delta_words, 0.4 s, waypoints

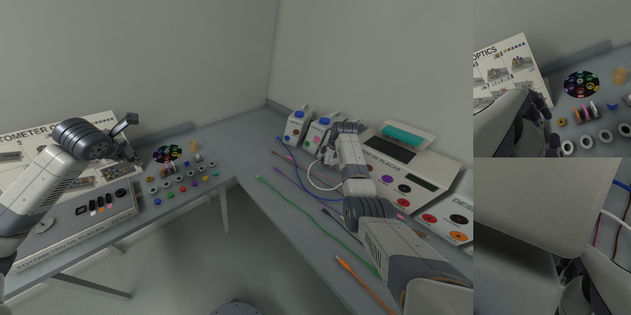R 432 541 588, -13 69 71, 35 70 -62, 13, tips 17 27 107, 17 67 108, 6 44 74, -10 42 64, -21 39 59. L -343 384 399, 22 96 20, 67 0 -75, 13, tips 17 -27 106, 17 -67 108, 7 -44 74, -10 -40 66, -21 -39 59. Base. Head 0 43. Camera 580, 0 68 73, 100 0 0

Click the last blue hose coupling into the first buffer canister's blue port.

R left 10 up 22 near 21 ccw 1t500499500i500500500m500500499r500500501l500500501 Lt500500501i500500500m500500500r500500500l501500499 B500500500
